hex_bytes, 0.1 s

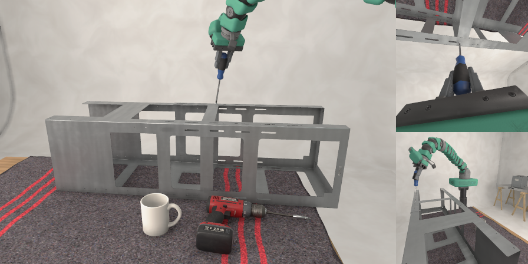R 90 99 1159, -18 87 46, -96 -5 -29, 29. Camera 1257, 0 30 95, 100 0 0

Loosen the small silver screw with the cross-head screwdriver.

80880E7FA7AF7EE6A7D3E
